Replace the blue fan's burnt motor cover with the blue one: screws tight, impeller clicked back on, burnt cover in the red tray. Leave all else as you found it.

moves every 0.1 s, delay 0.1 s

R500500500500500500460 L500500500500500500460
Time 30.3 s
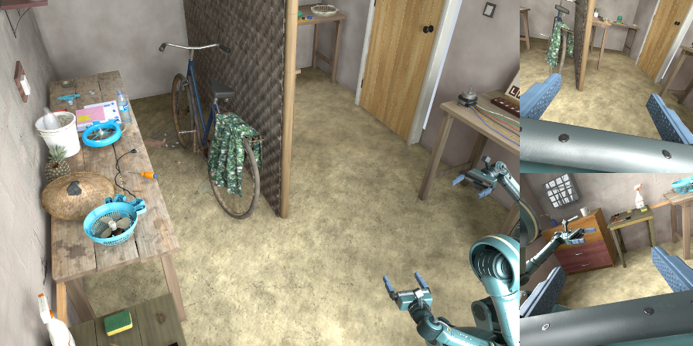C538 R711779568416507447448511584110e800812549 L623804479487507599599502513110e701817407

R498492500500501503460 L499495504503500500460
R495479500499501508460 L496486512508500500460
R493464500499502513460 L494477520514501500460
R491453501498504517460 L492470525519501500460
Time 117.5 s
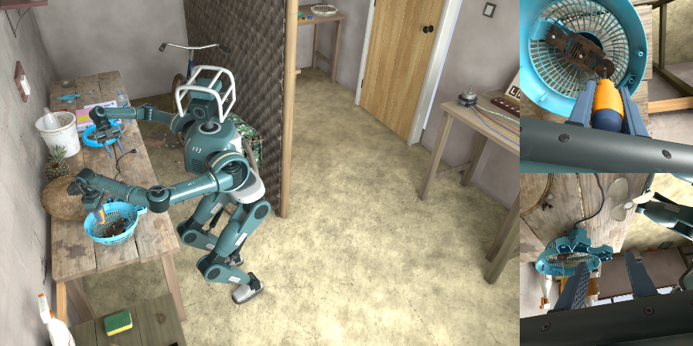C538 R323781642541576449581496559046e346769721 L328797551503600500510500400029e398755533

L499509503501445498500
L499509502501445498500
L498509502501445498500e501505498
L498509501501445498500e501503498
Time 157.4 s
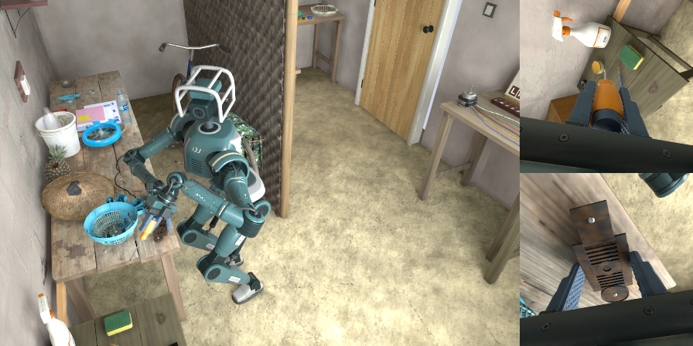C538 R380838571499598479600500493058e340790646 L390765500445569453553572545029e486754499

R500502500
R500502500
R500503500
R500503500
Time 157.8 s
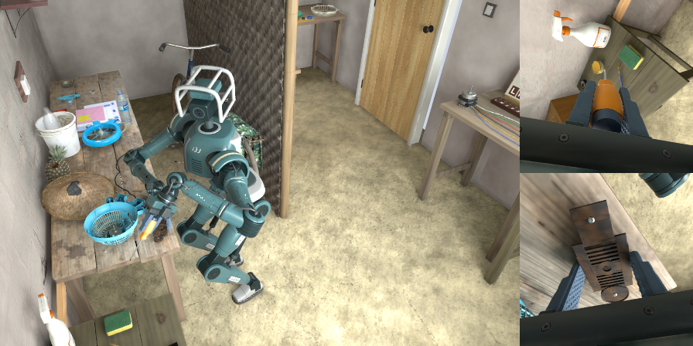C538 R380838571499598479600500493058e340790646 L390765500445570453553572545029e486754499

R500500500
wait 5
R500500500500500500512
hold
hold
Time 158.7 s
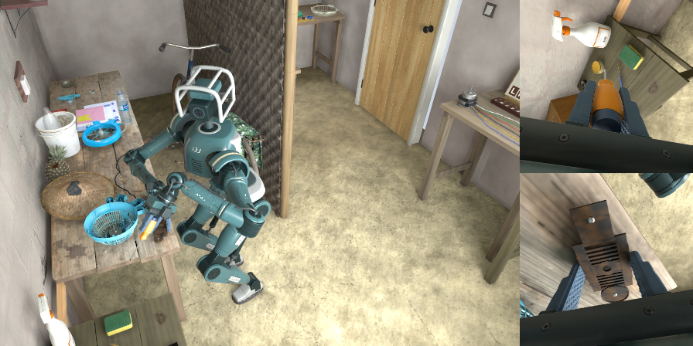C538 R380838571499598479600500493060e340790646 L390765500445570453553572545029e486754499

hold
hold
hold
R500490500 L497497506504501504500
R500479500 L493495513509502509500
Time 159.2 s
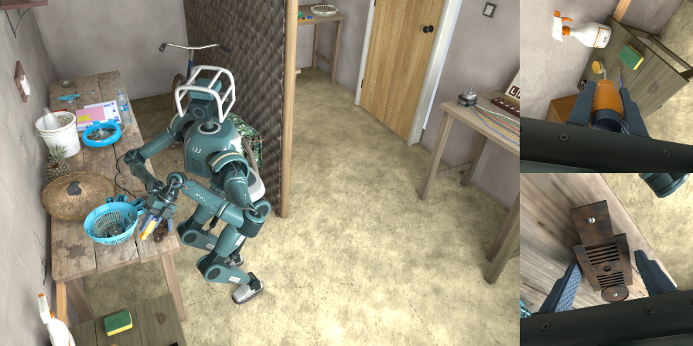C538 R380838571499598479600500493070e340790646 L390765500445569454552572546029e486754499

R500470500 L491492519514502512500
R500464500 L489491522518503514500
R500461500 L488490524520503515500
R500461500 L488489525520503514500
